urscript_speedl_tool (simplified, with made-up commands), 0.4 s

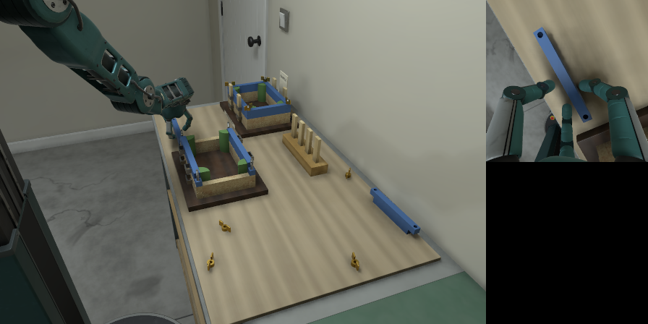R -260 649 1178, -3 95 31, 75 22 -62, 46, tips 0 -31 153, 27 16 153, -27 16 152. Base. Camera 709, -1 56 83, 100 2 0

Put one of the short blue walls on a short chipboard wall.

speedl(in_tool([-0.009, 0.013, 0.046, 0.00, 0.00, 0.00]), a=5)
rq_move(175)
set_thumb([0.000, 0.000, 0.000])
set_index([0.000, 0.000, 0.000])
set_middle([0.000, 0.000, 0.000])
set_base([0.000, 0.000, 0.000])
